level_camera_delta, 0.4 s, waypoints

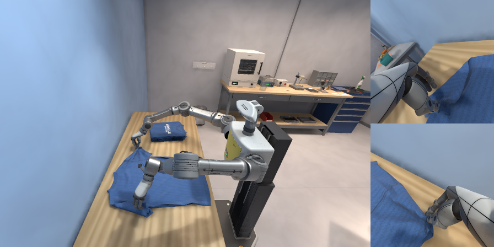R -347 921 1140, 8 99 -14, -100 9 2, 0, tips 18 47 134, 26 58 137, 3 49 134, -11 49 130. L -195 894 609, 0 100 0, 39 0 92, 30, tips 15 -27 134, 25 -73 135, 6 -74 135, -11 -74 131. Base. Camera 963, 4 50 86, 100 -7 0

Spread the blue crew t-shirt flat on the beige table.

R500499499500500500500t504531484i493477490m502493496r500502501 L515480469501514500499t500500500i500500500m501499500r500500500 B500500500
